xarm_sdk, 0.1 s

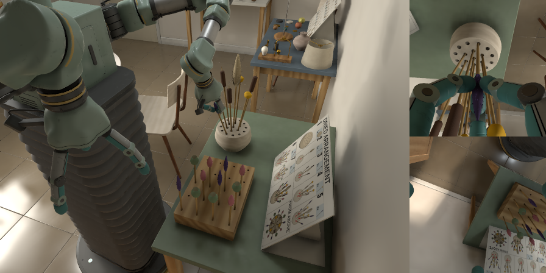R 431 -283 498, 0 0 -100, 0 100 0, 142, tips 0 -82 147, 71 41 147, -71 41 147. L 411 254 277, 7 40 -91, -81 -52 -28, 7, tips 0 11 146, 10 -6 146, -11 -6 146. Base. Camera 761 -485 862, -36 66 -66, 89 45 -4
right.set_servo_cartesian([431.4, -282.6, 497.6, 179.9, -0.2, 179.9])
right.set_gripper_position(850)
right.move_thumb(0.0, -81.8, 146.7)
right.move_index(70.7, 40.8, 146.7)
right.move_middle(-70.7, 40.8, 146.7)
left.set_servo_cartesian([410.8, 253.6, 277.0, -162.7, 16.8, -52.2])
left.set_gripper_position(44)
left.move_thumb(0.0, 11.3, 146.1)
left.move_index(9.7, -5.8, 145.7)
left.move_middle(-11.0, -5.9, 145.7)
base.move(0.0, 0.0, 0.0)

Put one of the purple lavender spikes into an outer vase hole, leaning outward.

right.set_servo_cartesian([431.5, -282.5, 497.6, 179.9, -0.2, 179.9])
left.set_servo_cartesian([410.8, 259.4, 260.8, -162.8, 16.7, -52.3])
left.set_gripper_position(0)
left.move_thumb(0.0, 0.1, 140.4)
left.move_index(-3.9, 1.3, 137.0)
left.move_middle(2.2, 1.9, 137.6)
